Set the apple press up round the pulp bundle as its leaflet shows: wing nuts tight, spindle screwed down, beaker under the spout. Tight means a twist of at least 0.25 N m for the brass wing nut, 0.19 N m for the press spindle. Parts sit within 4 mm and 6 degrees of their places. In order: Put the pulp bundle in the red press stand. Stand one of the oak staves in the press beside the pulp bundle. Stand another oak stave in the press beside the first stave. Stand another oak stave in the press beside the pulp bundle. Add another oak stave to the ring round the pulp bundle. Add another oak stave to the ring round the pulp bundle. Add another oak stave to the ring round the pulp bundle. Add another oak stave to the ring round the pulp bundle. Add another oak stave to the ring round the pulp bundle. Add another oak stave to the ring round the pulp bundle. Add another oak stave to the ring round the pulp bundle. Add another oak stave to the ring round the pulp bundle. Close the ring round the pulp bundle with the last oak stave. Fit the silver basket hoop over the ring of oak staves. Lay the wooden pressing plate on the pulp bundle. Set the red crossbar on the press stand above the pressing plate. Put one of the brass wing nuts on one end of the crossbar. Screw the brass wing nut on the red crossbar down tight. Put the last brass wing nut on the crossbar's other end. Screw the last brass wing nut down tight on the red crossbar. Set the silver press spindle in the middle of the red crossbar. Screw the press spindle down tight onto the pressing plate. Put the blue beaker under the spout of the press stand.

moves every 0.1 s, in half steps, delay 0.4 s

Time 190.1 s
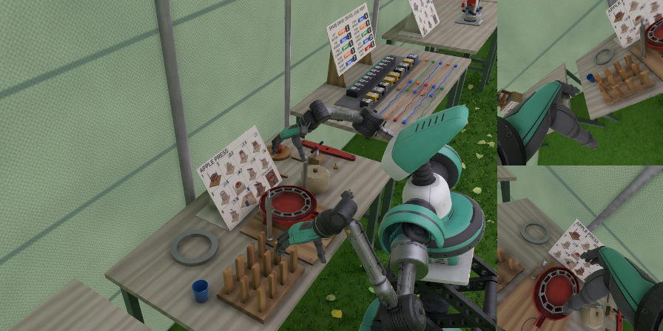C534 R529732606500600500412500547096t515488623i521606624m504606625r487607622l472604602e608723644 L529732481500600501589500454096t515512623i521394624m504394625r487393622l472396602e591752444

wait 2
R500500496496500500500
R497504488488500501500
R497506480480498503500e503506510
R494510472472498504500e505506514
R496508464464500502500e507506516
R497506454454500501500e503508514
R498500446446502502500e507512520 L502498500
R500498440438504498500e509512521
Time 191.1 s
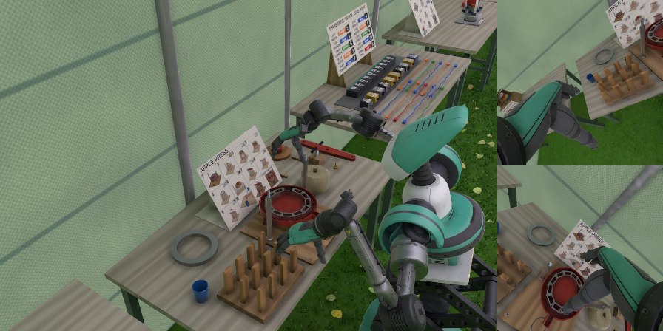C534 R529733603499600491411503546096t515488623i521606624m504606625r487607622l472604602e608724645 L529732481500600501589500454096t515512623i521394624m504394625r487393622l472396602e591752444

R504488436427506495500e510514527
R507474433417510492500e512516529
R512458435409514484500e514522531
R514440443400516477500e514522531
R513426455394518469500e516526533
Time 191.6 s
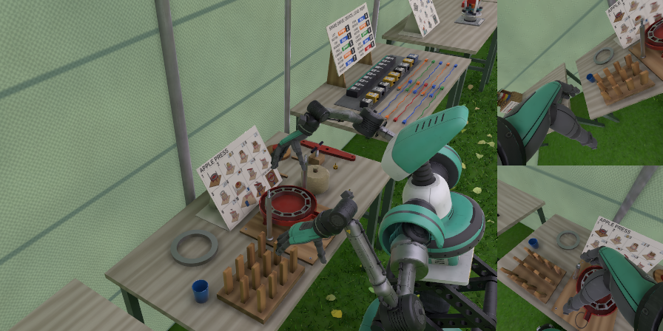C534 R528734588498586449412523542096t515488623i521606624m504606625r487607622l472604602e610726649 L529732481500600501589500454096t515512623i521394624m504394625r487393622l472396602e590752444

R510414473387522460500e521530537
R504400498380524450500e523528537
R496394526376524442500e527530538
R484396555371522435500e527530536
R472406584369520427500e524532532
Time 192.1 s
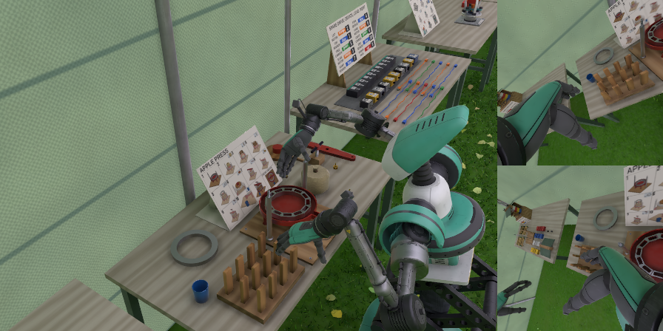C534 R530718572496522402425563517096t515488623i521606624m504606625r487607622l472604602e613731656 L530732481500600501589500454096t515512623i521394624m504394625r487393622l472396602e591752444

R460426613364518419500e530532534
R453454638362516415500e532532534 L500500500
R448484654362516413500
R449514662362514413500
R455540661362514417500
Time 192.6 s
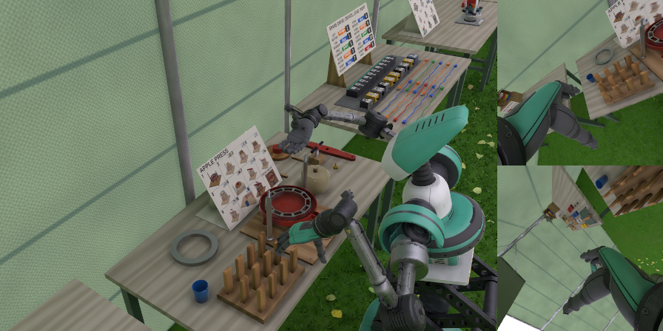C534 R525690584462434435464575445096t515488623i521606624m504606625r487607622l472604602e619737665 L530732481500600501589500454096t515512623i521394624m504394625r487393622l472396602e590752444

R467560655364516423500
R488558639371520431500e531516520
R510540620379522438500e527508516
R531530594388520444500
R545532569396518445500
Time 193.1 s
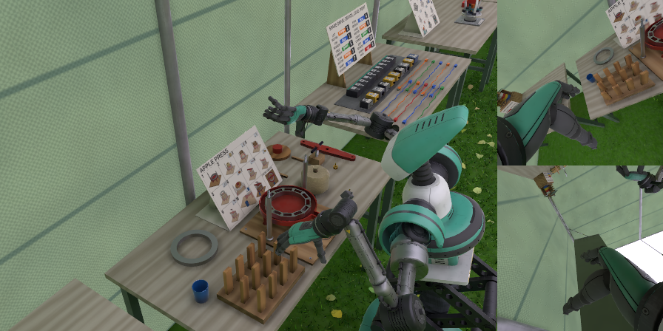C534 R511692626412458521481490402096t515488623i521606624m504606625r487607622l472604602e628744673 L529732481500600501589500454096t515512623i521394624m504394625r487393622l472396602e591752444

R557538546404514444500
R566548532412514444500
R573562535426520445500
R572576555442530446500e529506512
R571586575454538449500e531510512
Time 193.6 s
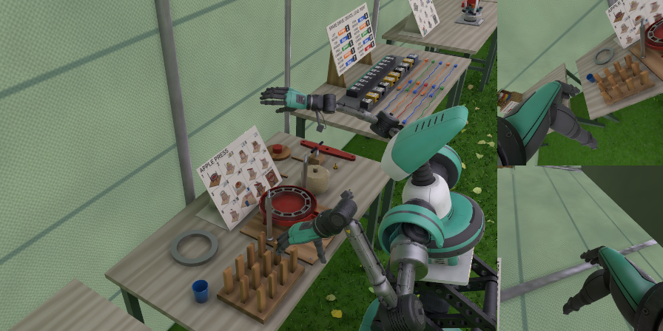C534 R517706652417541537445431453096t515488623i521606624m504606625r487607622l472604602e635745677 L529732481500600501589500454096t515512623i521394624m504394625r487393622l472396602e590752444

R574588581463544450500e533510512
R577578577471544456500e531506510
R579570567475542460500
R576558557477538463500
R571550547482534467500
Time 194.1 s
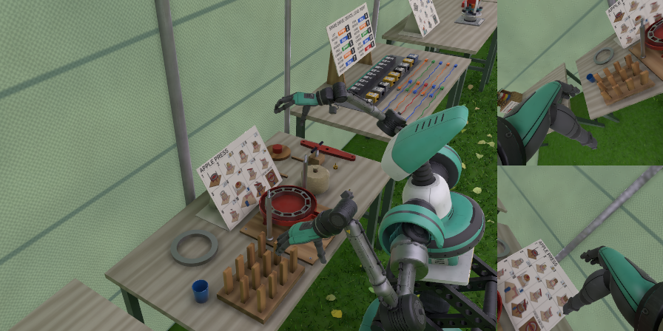C534 R536726664452586516414450507096t515488623i521606624m504606625r487607622l472604602e643745680 L529732481500600501589500454096t515512623i521394624m504394625r487393622l472396602e590752444

R563540540484530471500
R556534530488526475500
R548526523491522479500
R537518517493518484500
R525510512495512490500
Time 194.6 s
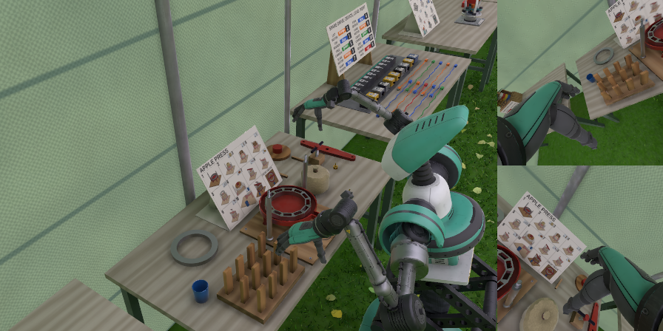C534 R556742678485599507412484544096t515488623i521606624m504606625r487607622l472604602e651747682 L529732481500600501589500454096t515512623i521394624m504394625r487393622l472396602e591752444

R515506507498506494500
hold
hold
hold
Rm500499500
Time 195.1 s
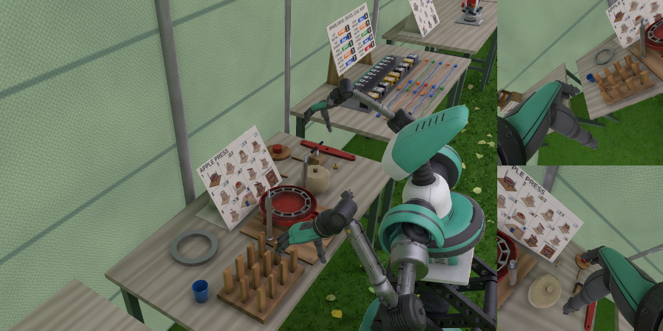C534 R566747682499600500419499558096t515488623i521606624m504606625r487607622l472604602e655747683 L530732481500600501589500454096t515512623i521394624m504394625r487393622l472396602e591752444

Ri498500500m500485500r500492501l500498501
Ri496500500m500453485r500462496l502480507
Ri495500500m501445465r502437471l505448498
Rm502458453r502446450l507438471
Ri498500500m502482464r502473451l505458452
Rr501495473l502487461
Rl500500484
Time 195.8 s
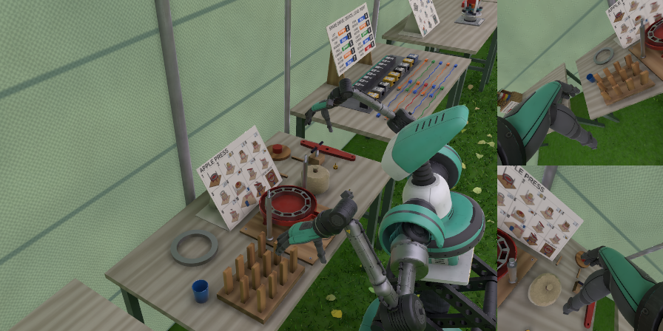C534 R567747682500600500419500558096t515488623i520606624m504597625r487602622l472603603e655747683 L529732481500600501589500454096t515512623i521394624m504394625r487393622l472396602e591752444

Rr500501497l501500498
R502512500t500505501i500495501l501500498
R502534500500502500500t500511501i500489501r500500499
R502562500t500512501i500489501
R500586500t500513500i500488500l500500499
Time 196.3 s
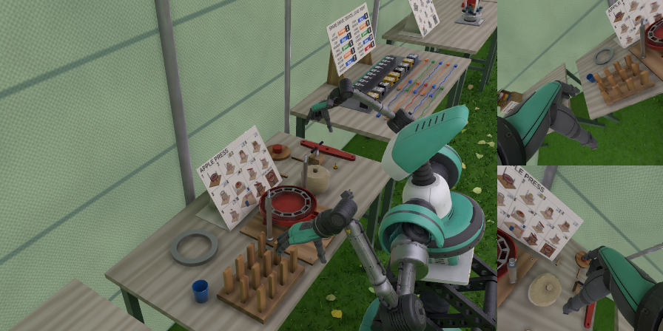C534 R567747682500600500419500558072t515488623i516605624m506544575r490540568l478539562e655747683 L529732481500600501589500454096t515512623i521394624m504394625r487393622l472396602e591752444

R500604500t500512500i500486500
R502610500t500513500i500487500
R502610500t500505500i500496500
R500608500t500514499i500488499m500500498r500501498l500501498
R500596500t500503500i500496500m500500499r500500499l500500499
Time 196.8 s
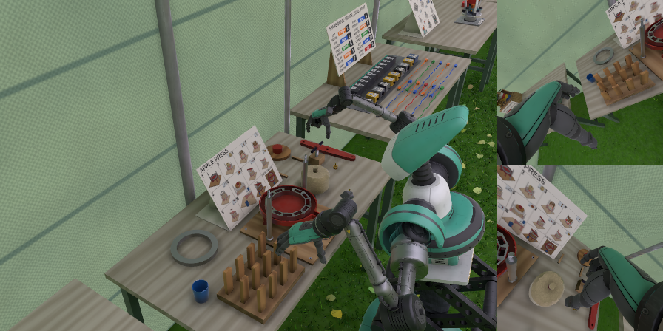C534 R567758682500600500419500559052t515501624i516592625m506544575r490540566l479539560e660751684 L529732481500600501589500454096t515512623i521394624m504394625r487393622l472396602e591752444

R502574498t500503500
R502546500t500506500i500494500
Rt499500500i500501500m500500501r500500501
Rt500499500
R500498500
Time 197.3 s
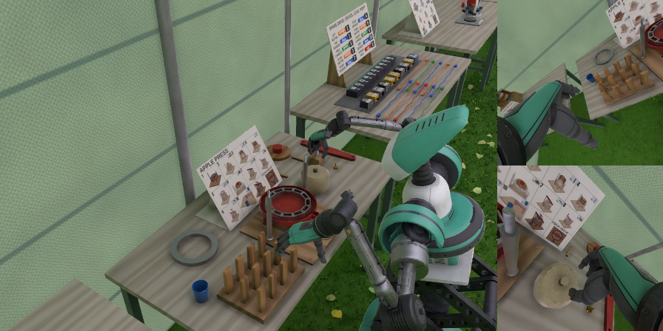C534 R567785682500600500419500559027t515517624i516575625m506544574r490540565l478539559e668759684 L530732481500600501589500454096t515512623i521394624m504394625r487393622l472396602e591752444

hold
R500502500
R498514500
R496528502
R496542502
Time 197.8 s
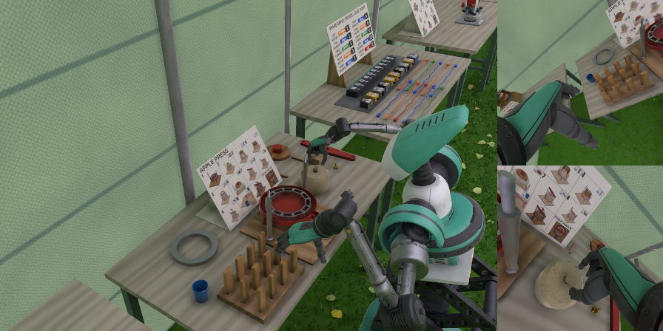C534 R567791682500600500419500559028t515517624i516576625m506544574r490540566l478539559e669760684 L529732481500600501589500454096t515512623i521394624m504394625r487393622l472396602e591752444

R498548500
R500546500
R500534500
R500518500
hold
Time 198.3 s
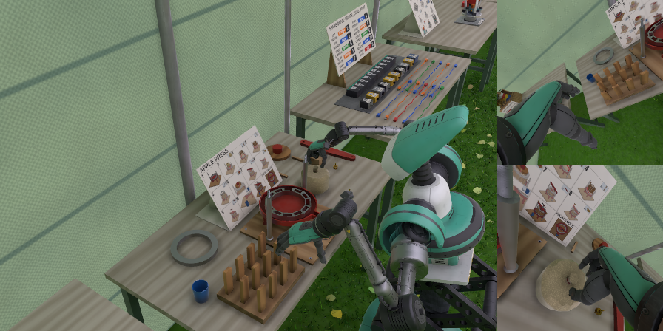C534 R566798683500600500419500559029t515516624i515577625m506544574r490540566l478539559e669762683 L529732481500600501589500454096t515512623i521394624m504394625r487393622l472396602e591752444

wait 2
Rt500505500i500496500
hold
Rt500505500i500496500
Rt500504500i500496500
Rt500504500
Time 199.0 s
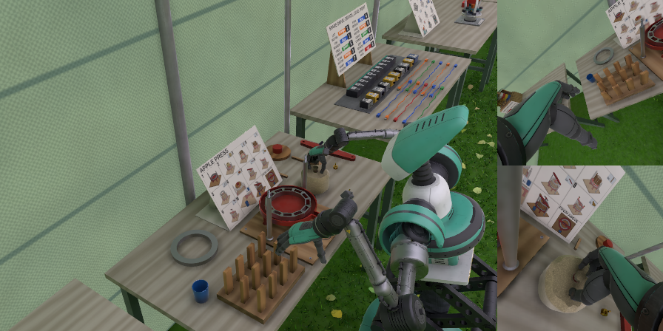C534 R566804683500600500419500559029t515516624i515577625m506544574r490540566l478539559e670763683 L529732481500600501589500454096t515512623i521394624m504394625r487393622l472396602e591752444

Ri500496500
Rt500504500i500496500
Rt500504500
Ri499496500
Rt499504500i499496500
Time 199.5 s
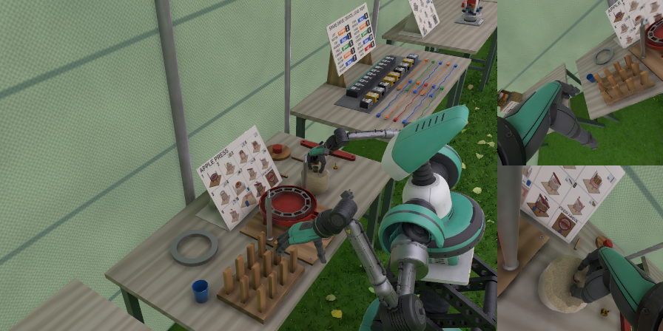C534 R566803683500600500419500559020t515522624i516572625m506544574r490540566l478539559e670763683 L529732481500600501589500454096t515512623i521394624m504394625r487393622l472396602e591752444

Rt500504500i500496500
Rt500504500i500496500
Rt500504500i500496500
Rt500504500i500496500
Rt500503499i500496499
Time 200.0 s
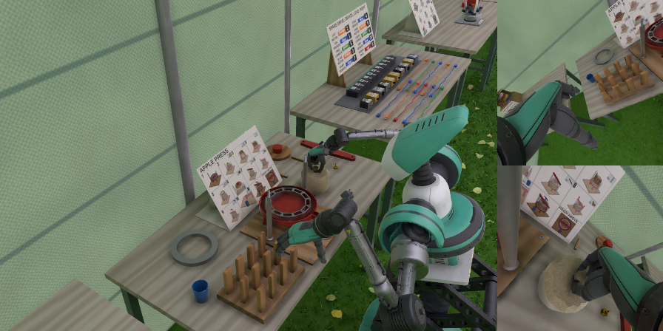C534 R566803683500600500419500559012t515528624i515566625m506544574r490540566l478539559e670763683 L529732481500600501589500454096t515512623i521394624m504394625r487393622l472396602e591752444

Rt501511496i502489496m500500497r500501498l501501499
Rt502519493i503481493r500500497l501500497
Rt502520492i503480492m500500497
Rt502520493m500500497r500500497l501500497
Rm500500497r500500497
R500488500m500500497l501501498
R500468500t502520493m500500497r500500497l500500498
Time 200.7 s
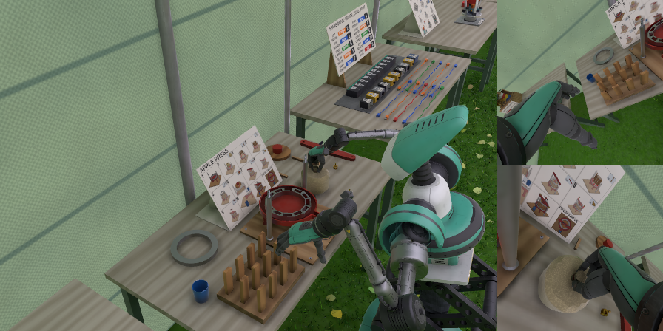C534 R566804683500600500419500559005t515532624i515561625m506544572r490541565l479539558e670763683 L529732481500600501589500454096t515512623i521394624m504394625r487393622l472396602e591752444

R496444500
R488422499m500500497r500501497l500500498e478480504
R472406494500500500500
R449400489m500500497r500501498l500501498
R427404483
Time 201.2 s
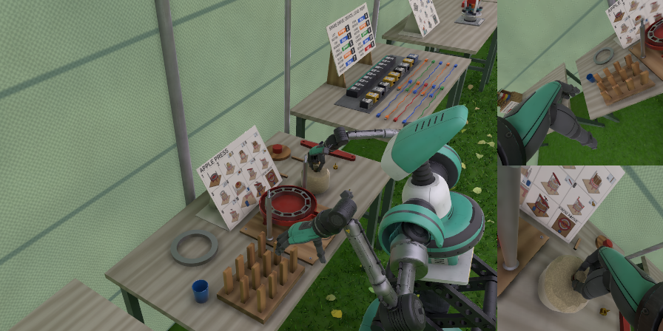C534 R566803683501600500419501559005t515533624i515561625m507544568r490540561l479540554e670763683 L529732481500600501589500454096t515512623i521394624m504394625r487393622l472396602e591752444

R412420476
R403432467m500501498r499501499l500501499
R403440457
R408446444e399470459
R415452432r500502499l500501500e411466454
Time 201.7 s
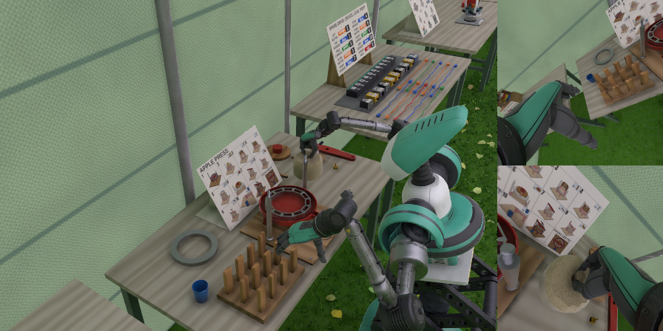C534 R557783682501600500419501559005t515533624i515561625m507544564r490541557l479540552e657760683 L529732481500600501589500454096t515512623i521394624m504394625r487393622l472396602e590752444

R428452417
R445452406
R465454396
R484456391
R500460386
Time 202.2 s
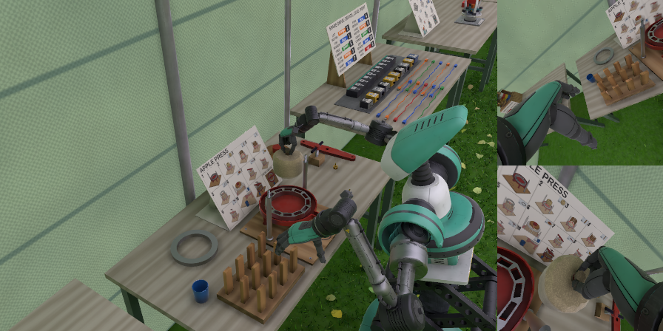C534 R531769668501600499419501559005t515533624i515561625m507545562r490543556l478542551e630754674 L529732481500600500589500454096t515512623i521394624m504394625r487393622l472396602e590752444

R514468385e470482468
R523490390e478492475
R527520404e487510485
R525542430e493522492
R515550461e500528502
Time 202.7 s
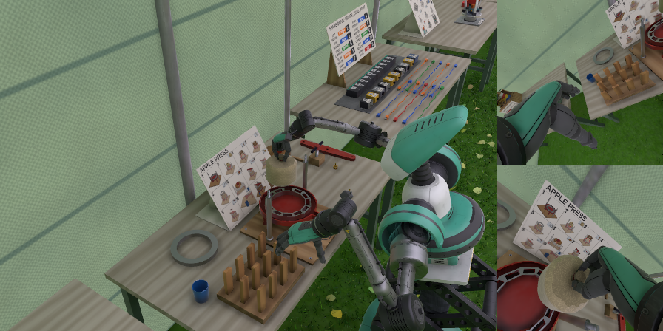C534 R525760642500600500419500559005t515533624i515561625m507545562r490543556l478542551e615748663 L529732481500600501589500454096t515512623i521394624m504394625r487393622l472396602e591752444

R507538487e504522506
Re502512504
R502496500
hold
R502492498500498500500
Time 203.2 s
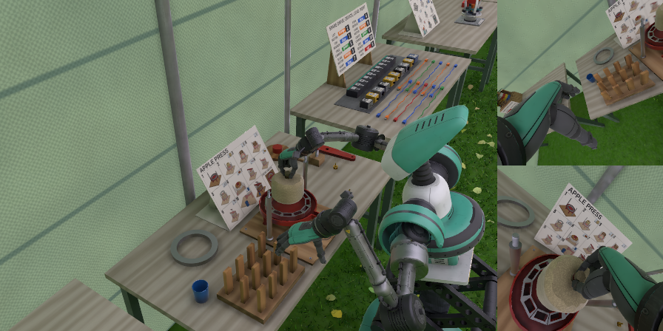C534 R530769624500600500419500559005t516533624i515561625m507545562r490543556l478542551e612751659 L529732481500600501589500454096t515512623i521394624m504394625r487393622l472396602e591752444

hold
R502492500
hold
hold
R504490500
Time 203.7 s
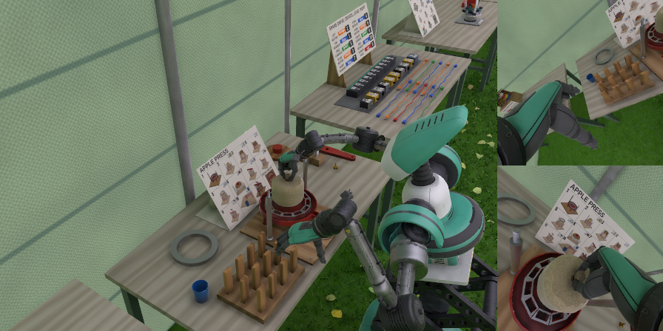C534 R530771624500600500419500558005t516533624i515561625m507545562r490543556l478542551e612753660 L529732481500600501589500454096t515512623i521394624m504394625r487393622l472396602e590752444

R504488500
hold
R504490498
hold
hold
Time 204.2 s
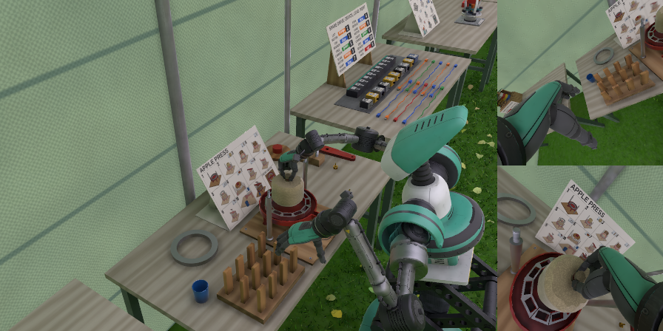C534 R530771624500600500419501558005t516533624i515561625m507545562r490543556l478542551e612753660 L529732481500600501589500454096t515512623i521394624m504394625r487393622l472396602e590752444

R502502496
R502514496
R502524496
R502526498
R502524500
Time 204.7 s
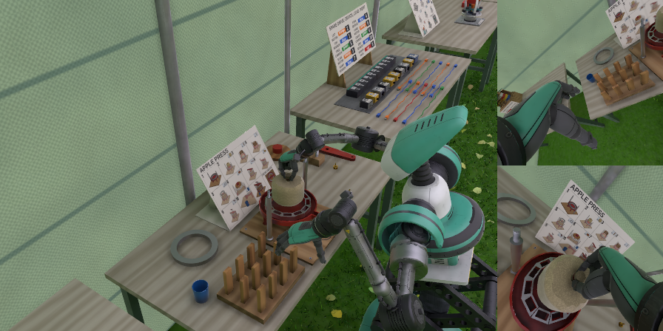C534 R530770624500600500419500558005t516533624i515561625m507545562r490543556l478542551e612752660 L529732481500600501589500454096t515512623i521394624m504394625r487393622l472396602e590752444

R504522500
R502514500
R502510500e504502504
R502504498e504500502
R502500498e502498502
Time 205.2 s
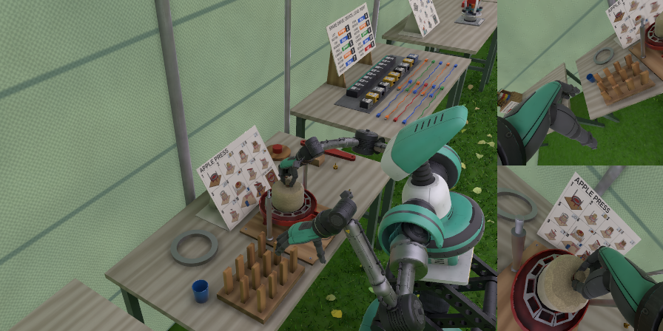C534 R530778623501600500419501558005t516533624i515561625m507545562r490543556l478542551e613756660 L529732481500600501589500454096t515512623i521394624m504394625r487393622l472396602e590752444

hold
R502498500
hold
hold
hold
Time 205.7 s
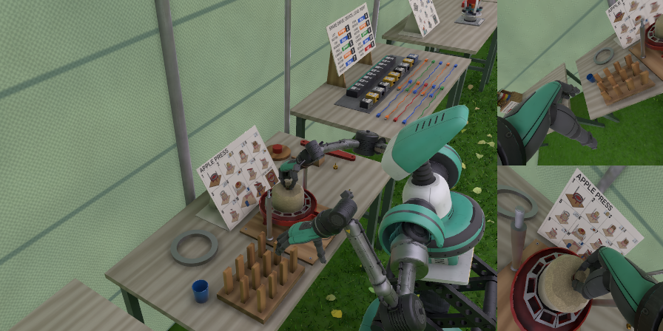C534 R530781623500600500419500558005t516533624i515561625m507545562r490543556l478542551e614758661 L529732481500600501589500454096t515512623i521394624m504394625r487393622l472396602e591752444

R502502500t501510497i502490497
Rt500499500i500499500
R502500500i500501500
Rt500498500i500501500
Rt500498500i500502500
Rt500497500i500503500
R500498500t500491500i500510500m500499504r500498504l500498503
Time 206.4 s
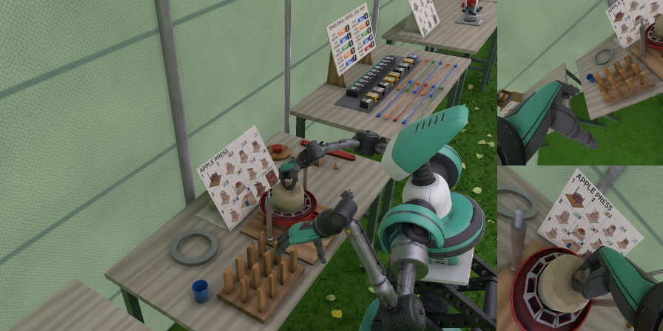C534 R530781623500600500419500558007t516532624i515562625m507545562r490543556l478542551e614758661 L529732481500600501589500454096t515512623i521394624m504394625r487393622l472396602e591752444

R500494500t500488500i500516500m500499506r500499503l500499503
R500472500i500517500m500500507r500498507l501497504
R502446500i500506500m500500506r500499504l501499505
R507416508i500499500m500500505r500500504l500500503
R515402521i500496500m499499504r500500502l500500503
R533412548r500500502e524458522
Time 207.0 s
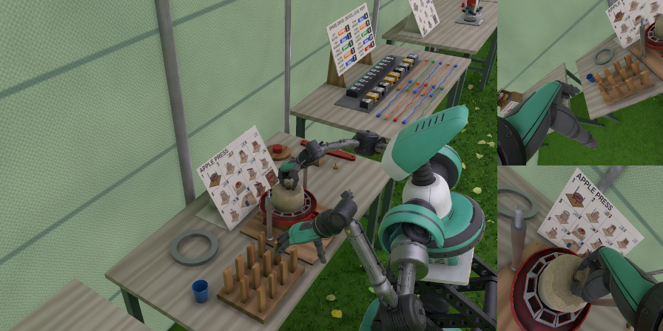C534 R530781623500600500419500558020t516523624i515572625m507544566r490542559l478541553e613758661 L529732481500600501589500454096t515512623i521394624m504394625r487393622l472396602e591752444

R549436573l501499502e547474545
R562466592m500500501r500500502e566494558
R567486600r500499501e576510561
R567496602r500499501e582514557
R567502600e586516550
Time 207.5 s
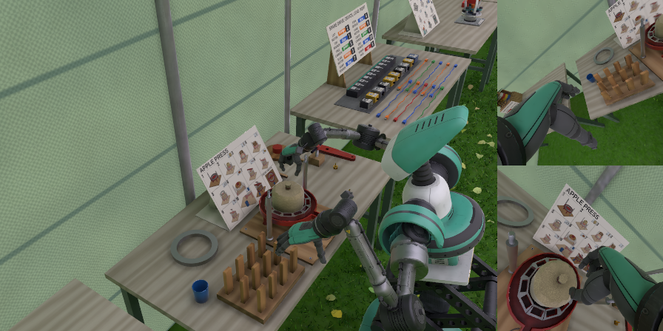C534 R532764626500600500419500558028t516518624i515577625m506544573r490541564l478540558e614749662 L529732481500600501589500454096t515512623i521394624m504394625r487393622l472396602e591752444

R567500598e589512544
R567500600
R567504600
R565508600
R565522596
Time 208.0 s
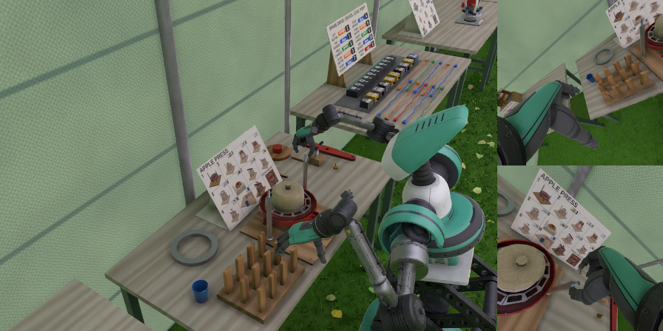C534 R549758651500600500419500558028t516518624i515577625m506543574r490540566l479539559e633751676 L529732481500600501589500454096t515512623i521394624m504394625r487393622l472396602e591752444

R562538590
R553562577
R540576559
R522576535
R511562517
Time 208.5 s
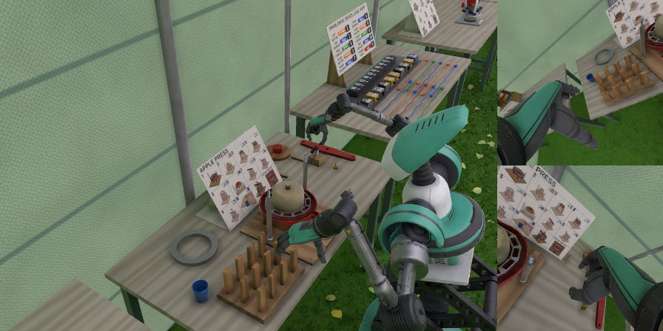C534 R566760676500600500419500558028t516518624i515577625m506543574r490540566l479539559e657754683 L529732481500600501589500454096t515512623i521394624m504394625r487393622l472396602e591752444

R502536504
hold
hold
hold
hold
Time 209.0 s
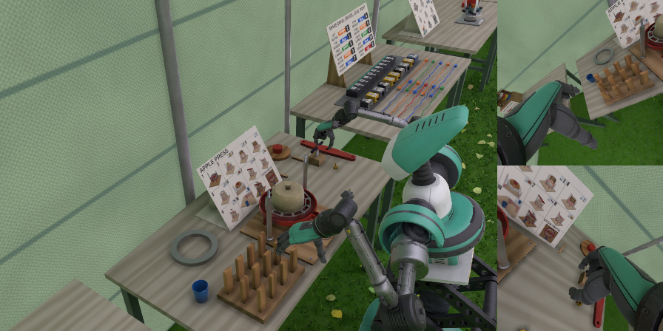C534 R575777689500600500419500558028t516518624i515577625m506543574r490540566l479539559e674757684 L530732481500600501589500454096t515512623i521394624m504394625r487393622l472396602e591752444

R500500500
R498500500e500496500
R498502500e500494500
R498500502500500502500
hold
R500498500
hold
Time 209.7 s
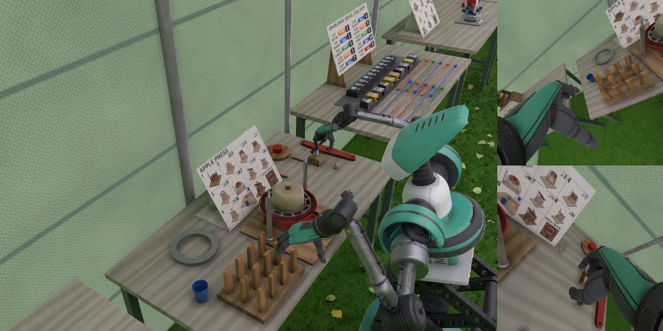C534 R575779689500600500419500558028t516518624i515577625m506543574r490540566l479539559e675758683 L529732481500600501589500454096t515512623i521394624m504394625r487393622l472396602e591752444

R500494498 L502496500
R502484500e498494498 L502486498e492496503
R502472500e498486496 L504474498500500502500e490486503
R502460500e499472492 L504460498e496470500
R504452498500502502500e499464490 L506452498e502456498
R502442498e499458490 L504442498e502444498
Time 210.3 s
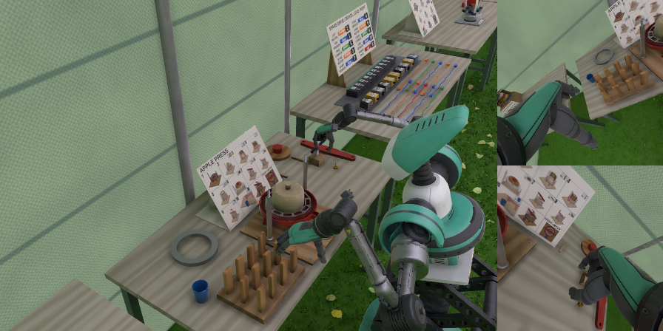C534 R574779689500600500419500558028t516518624i515577625m506543574r490540566l479539559e675757683 L530732481500600501589500454096t515512623i521394624m504394625r487393622l472396602e591752444

R502442500e495460490 L502442500500500500500e500444500
R500444500e493460490 L500446500e500446498
R500450500e497458490 L500450500e506448496
R500454500e499458490 L500454500e510448495
R500452500e499458490 L500452500e508446495
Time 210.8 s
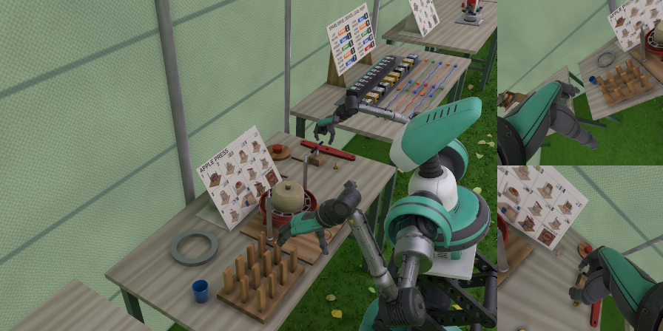C534 R575769689499600500419499559028t516518624i515577625m506543574r490540566l479539559e675750682 L530723480499600501589501454096t515512623i521394624m504394625r487393622l472396602e589743444

R500452500e497456490 L500450500e508446495
R500452500e499456490 L500452500e508448495
R500456500e499458490 L498454500e508448495
R500456500e499458490 L498454502e508448495
R500454500e497458490 L500452502e506448498
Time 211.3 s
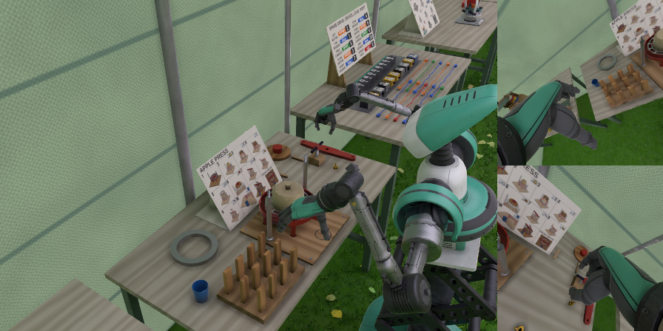C534 R575755689499600500419499559028t516518624i515577625m506543574r490540566l479539559e674740679 L531709480499600501589501454096t515512623i521394624m504394625r487393622l472396602e590730443

R500452500e495458490 L500452500e506448498
R500454500e495460490 L500452500e506448498
R498456500e495460490 L498454500e506448498
R498456500e495460490 L498454500e506448498
R498456500e493462490 L498456500e506448498
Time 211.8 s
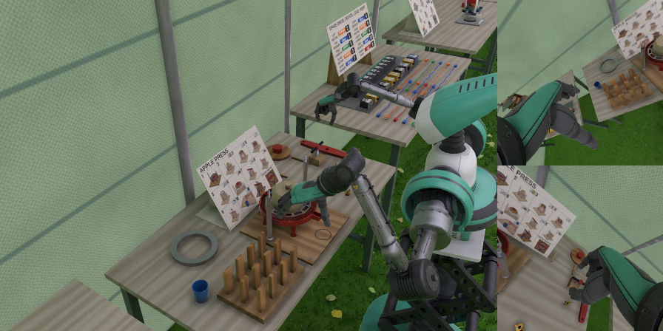C534 R575743689499600500419499559028t516518624i515577625m506543574r490540566l479539559e673729677 L530697481499600501589501454096t515512623i521394624m504394625r487393622l472396602e592716442

R500464502500500498500e495466490 L498462500500500498500e504456498
R500472500e497472490 L498472502e504466498
R500486500e497486492 L498482502
Re498498496
hold
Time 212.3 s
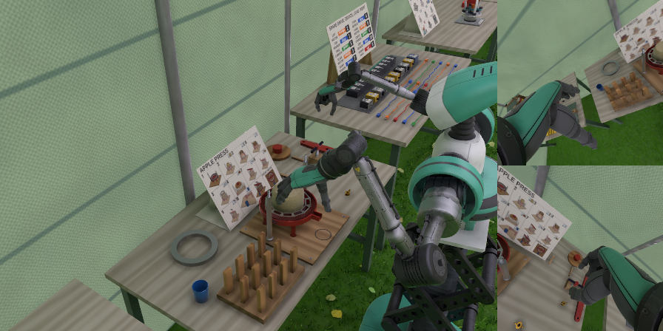C534 R574733689499600500419499559028t516518624i515577625m506543574r490540566l479539559e672719674 L530686481499600501589501454096t515512623i521394624m504394625r487393622l472396602e593703441

L500498500
hold
hold
hold
B504498505
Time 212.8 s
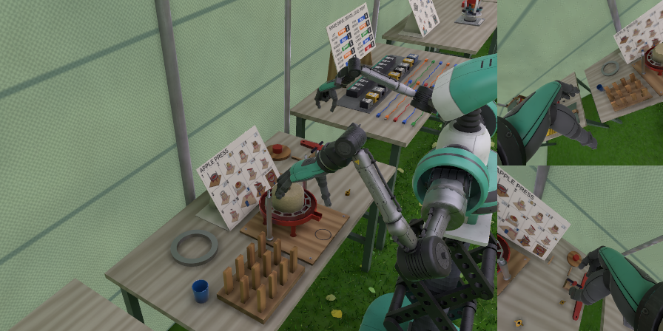C534 R574729689500600500419500559028t516518624i515577625m506543574r490540566l479539559e672716673 L530682481500600501589500454096t515512623i521394624m504394625r487393622l472396602e594698441

B511494515
B521489527
B529486537
B536483545
B539481550
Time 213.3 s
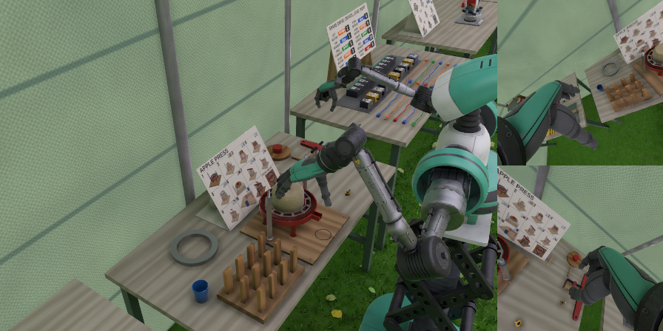C534 R574728689500600500419500559028t516518624i515577625m506543574r490540566l479539559e671716673 L530681481500600501589500454096t515512623i521394624m504394625r487393622l472396602e594698441

B539481550
B536483546
B530485539
B522489529
B512494516
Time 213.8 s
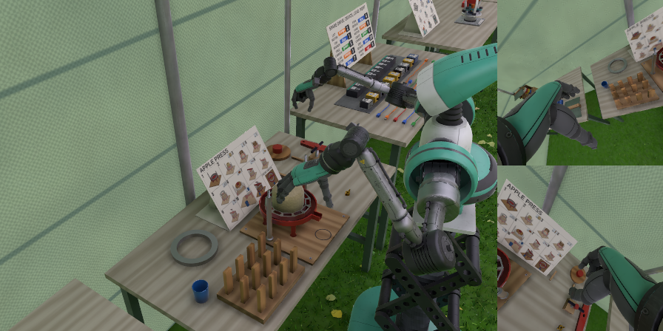C534 R546728690500600500412500548028t516518624i515577625m506543574r490540566l479539559e645716686 L530681477500600501594500466096t515512623i521394624m504394625r487393622l472396602e599698446

hold
L508498493
hold
hold
hold
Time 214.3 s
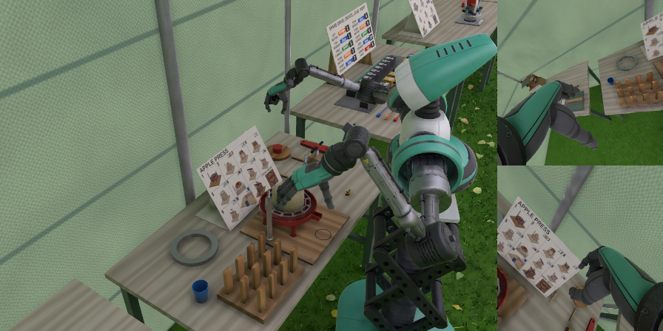C534 R521729687500600500407500537028t516518624i515577625m506543574r490540566l479539559e620716695 L530681474500600501598500478096t515512623i521394624m504394625r487393622l472396602e603698451

hold
hold
hold
hold
hold
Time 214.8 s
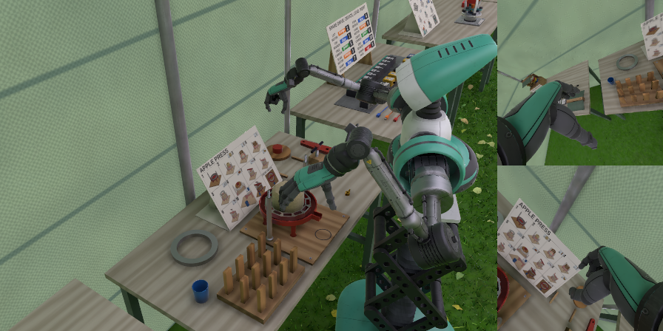C534 R522728686500600500407500537028t516518624i515577625m506543574r490540566l479539559e620716695 L531681473500600501598500478096t515512623i521394624m504394625r487393622l472396602e603698451

hold
Lr500503501
Li501500500m501500500r500525500l501510505
Li502500500m502500500r501555484l504540505
Li502500500r502559458l507562484
